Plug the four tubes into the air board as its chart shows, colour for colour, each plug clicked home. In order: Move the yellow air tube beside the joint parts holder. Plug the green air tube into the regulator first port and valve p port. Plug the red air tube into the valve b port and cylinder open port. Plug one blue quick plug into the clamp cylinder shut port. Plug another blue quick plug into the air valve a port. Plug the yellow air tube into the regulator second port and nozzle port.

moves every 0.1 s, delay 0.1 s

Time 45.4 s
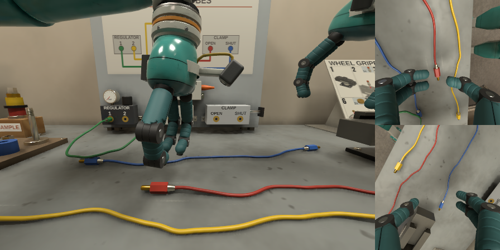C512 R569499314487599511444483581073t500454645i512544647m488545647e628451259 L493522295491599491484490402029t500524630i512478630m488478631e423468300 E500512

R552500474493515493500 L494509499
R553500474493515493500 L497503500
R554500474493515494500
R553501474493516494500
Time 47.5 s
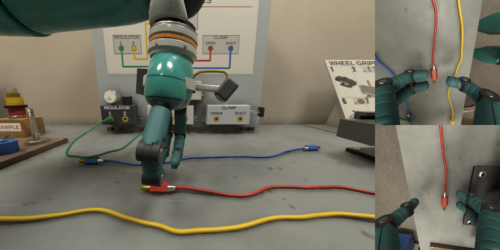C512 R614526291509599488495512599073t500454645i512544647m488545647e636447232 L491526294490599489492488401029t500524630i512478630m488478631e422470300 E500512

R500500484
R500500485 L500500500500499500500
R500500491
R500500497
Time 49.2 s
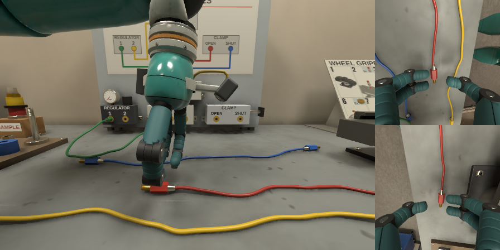C512 R614523291509599488495512599031t500474630i512522631m488522631e636446232 L491526294490599489493488401029t500524630i512478630m488478631e422470300 E500512

R500503500t500506499i500496499m500496499
Rt500501501i500503501m500503501
R500501500
Rt500499501
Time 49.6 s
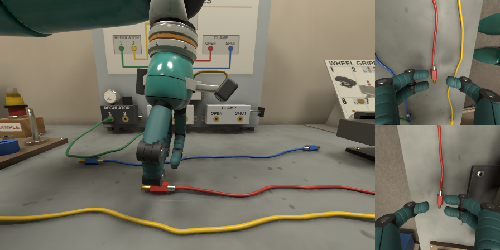C512 R614524291510599488495512599024t500478628i512519630m488519629e636447232 L491526294490599489493488401029t500524630i512478630m488478631e422470300 E500512

hold
R500501500500501500500 L500501500
R500506501500503500500 L501507501500499500500
R500512502500504500500 L501513503500498500500
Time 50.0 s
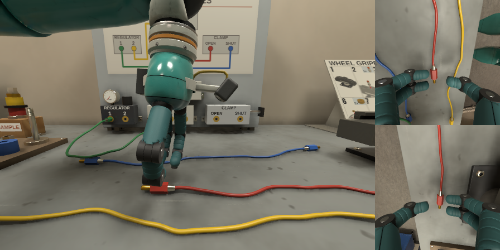C512 R614525291509599488496512599028t500477629i512522630m488522630e636447232 L491526294490599489493488401029t500524630i512478630m488478631e422470300 E500512

R500515502 L501515503
R500515501500501500500 L500515502
R500512501 L500512501
R500508500 L500508500
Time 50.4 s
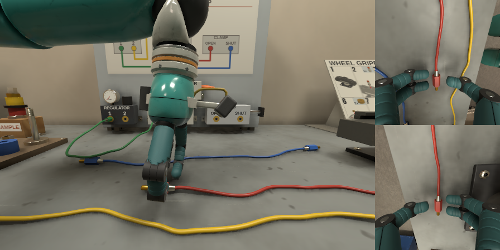C512 R614530292509599488500513599028t500477629i512522630m488522630e636449235 L491532295490599489494488401029t500524630i512478630m488478631e423474300 E500512

R500504500 L500504500
hold
hold
Rt500506500i500496501m500495500 Lt500495500i500504501m500505500
R500501499500500500500
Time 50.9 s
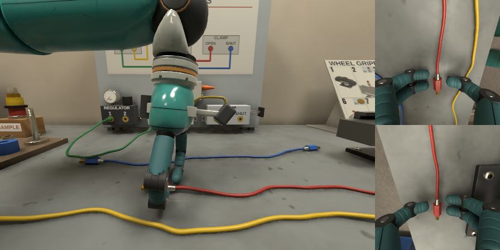C512 R614532292509599488500512599028t500477629i512522630m488522630e636449235 L491534295491599489494489401029t500524630i512478630m488478631e423475300 E500512

Ri500496501 Li500504501m500505500
Rt500503500i500496501m500495500 Lt500497500i500504501m500505500
R501501500t500502500i500496500m500495500 Lt500497500i500504501m500505500
Rt500502500i500496500m500495500 Lt500497500i500504501m500505500
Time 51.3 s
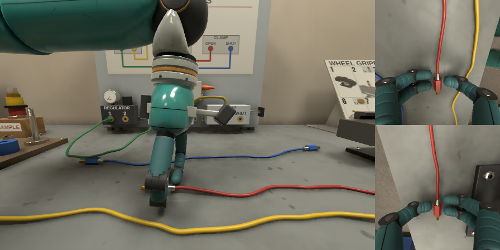C512 R614532292509599488500512599017t500482630i512517630m488517630e636449235 L491534295491599489494489401019t500519630i512483630m488483631e423475300 E500512

Rt500503500i500496501m500495500 Lt500496500i500504501m500505500
Rt500504500i500496501m500495500 Lt500496500i500504501m500505500
Rt500501500i500496501m500498500 Lt500501500i500504501m500501500
Rt500498500i500496501m500501500 Lt500501499i500505500
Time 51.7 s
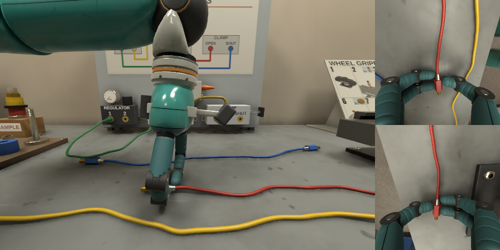C512 R614533292509599488500512599010t500485630i512512630m488512631e636449235 L491534295491599489494488401010t500515630i512488630m488488631e423475300 E500512

Rt500500499i500500499m500499499 Lt500499499i500499500m500501499
Rt500504498i500499499m500497499 Lt500495497i500501499m500504498
R499495500m500496499 L499495499i500501499
R499483500501499501500m500497499 L499484500500501500500t500495497i500502499m500505498
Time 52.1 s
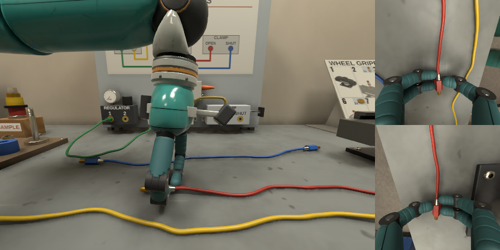C512 R614533292509599488500512599009t500485630i512510630m488512630e636449235 L491534295491599489494488401009t500516630i512490630m488489631e423475300 E500512

R493470499502497502500i500498499 L498471502501504499500t500496498m500504498
R483460497503493503500t500504498i500497499m500496498 L495460503501508498500
R470460495504488504500t500505498 L491459504502512498500
R459464493506485505500t500505497m500495498 L487464507503516497500t500496498i500503499m500504498
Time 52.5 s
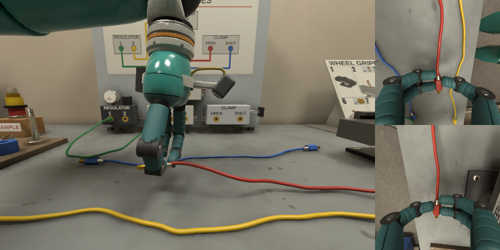C512 R610521292507599491494509599007t500486630i512510630m488511631e636446231 L490522296492599490488489401008t500515629i512490630m488490631e421469300 E500512

R453470496506483506500t500506497i500496498 L487470510504518496500
R451475504507481507500m500494498 L490474513504518496500t500494498m500505498e486483494
R451480514507480508500t500507496i500495498m500494497 L496478518503517497500t500494497i500504498e491479495
R452483524507480508500 L500482522503516497500e496481496
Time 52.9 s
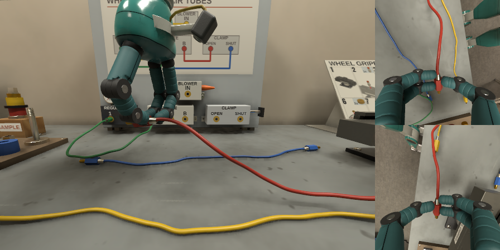C511 R591508291500600502469498595007t500486630i512510630m488511631e636444231 L485509300496600497463496407007t500514629i512490630m488490631e415461297 E500512

R454486530507481508500t500508495i500494497m500493496 L503487523503515497500t500493496i500505497m500507497e501491499
R454487532508481508500 L505487525503515497500e502495500
R454488532508480508500t500509495m500492496 L505488525503515497500t500492495i500506497m500508496
R455487533509480508500 L504486524504514497500
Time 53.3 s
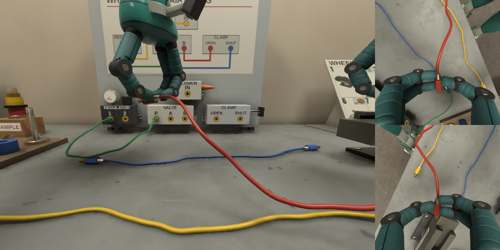C512 R570501303487599510444484581006t500486630i512509630m488511631e633450248 L486502310500600502442501418007t500514629i512491630m488490631e414456296 E500512

R455488532508481508500t500510494i500493496m500491495e482509539 L504488524503514497500t500490495i500506497
R454487532508481508500 L505487525503515497500
R455490534509480508500t500511493i500492496m500490495 L505490526504516497500t500489494i500507496m500509495
R458495536509480508500 L506495528504517496500
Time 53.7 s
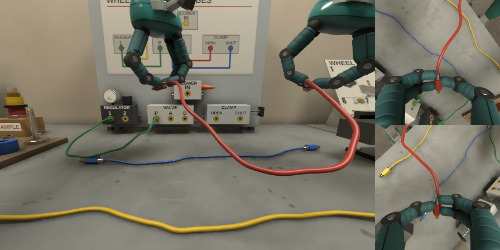C512 R550495317471595515426468559006t500486630i512509630m488511631e625454265 L488496321505600506426508433006t500514630i512491630m488490631e416455297 E500512

R463506538508480508500t500512492i500492495m500489494 L508507531504520496500t500488493i500508496m500511495
R470520541508480508500 L509520535505523495500
R478531542508481508500t500513492i500491495m500488494 L511531537505524494500t500487492i500509495m500512494
R482537542508482507500 L512536537506525494500
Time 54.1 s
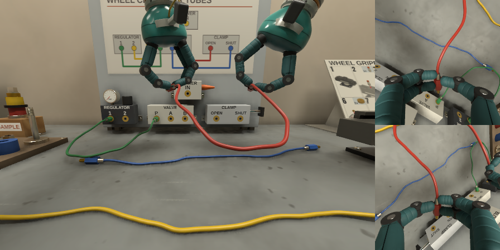C512 R533497334456589515416454529006t500486630i512508630m488510631e615463280 L492498335514599509411516458006t500513630i512491630m488490631e419459299 E500512

R485537541508484507500t500514491i500490494m500487493e478528518 L511536536506524495500t500486491i500510494m500513493
R487537539507485506500t500515490e476526516 L509536536505522495500
R491531533506489505500 L506531530504517496500t500485490i500511494m500514492
R496524524504493503500t500516489i500489493m500486492 L503524522503511498500
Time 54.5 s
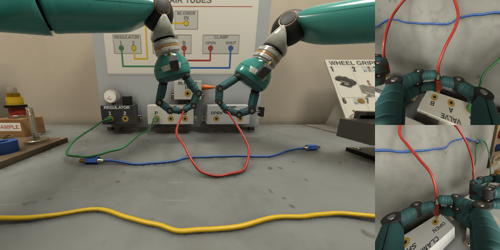C512 R526513351444582511417444502006t500487630i512508630m488510631e605475288 L496514351525597509404525493006t500514630i512492630m488490631e424470300 E500512

R500514514502497501500 L501513513502505499500t500484489i500511493
R501506505 L501506505
L500501501501500500500t500483488i500512492m500515491
hold
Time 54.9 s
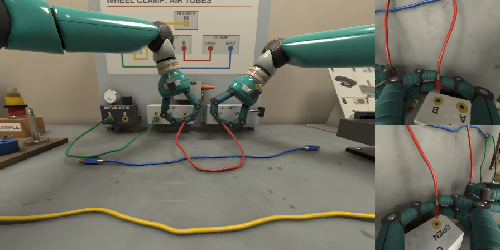C512 R525520358441580509419441495006t500487630i512508630m488510631e599480291 L497521357528596508404527504006t500513630i512492630m488490631e428474301 E500512

R500500500
R500500501501500500500 L500500501501500500500
R500500502502500500500 L500500503504500500500
R500500502503501500500 L500500504505500500500
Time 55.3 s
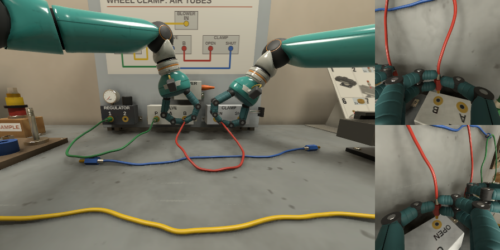C512 R525520358441580510419441494006t500487630i512508630m488510631e600480291 L497521357527596509404527504006t500513630i512492630m488490631e428474301 E500512

R500500502 L500500504505500500500
R501500502502500500500 L500500503504500500500
R500500501501500500500
hold
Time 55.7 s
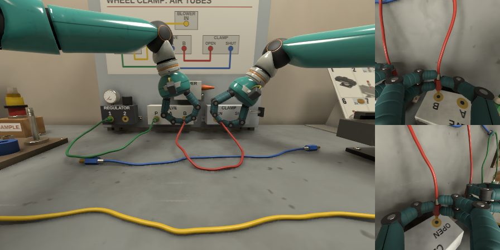C512 R525520360441580513419442493006t500487630i512508630m488510631e600481290 L497521359527595516404527506006t500513630i512492630m488490631e426474301 E500512

R500500500
hold
R500500502 L500500502
R500500505 L500500505
R500500506 L500500506
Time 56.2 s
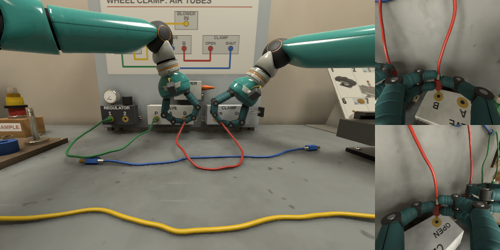C512 R525520360441580513419442493006t500487630i512508630m488510631e600481290 L497521360527595516404527506006t500513630i512492630m488490631e426474301 E500512

R500500506 L500500505
R500500505 L500500504
R500499504 L500499504
R500499503 L500500504
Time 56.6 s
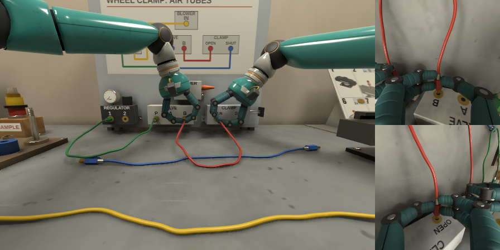C512 R525520362441580513419442493006t500487630i512508630m488510631e598481292 L497521362527595516404527506006t500513630i512492630m488490631e428474301 E500512

hold
hold
hold
R500500502 L500500501
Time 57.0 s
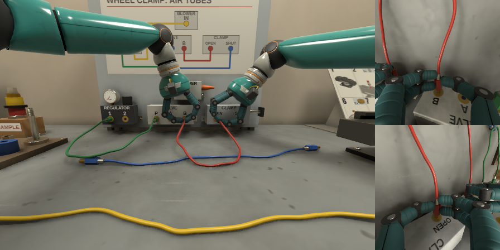C512 R525520363441580513419442493005t500487630i512508630m488510631e597481292 L497521363527595516404527506005t500513630i512492630m488490631e429474301 E500512

R500500504499499500500 L500500503
R500500505 L500500504499500500500
R500500505 L500500505
R500500506 L500500506
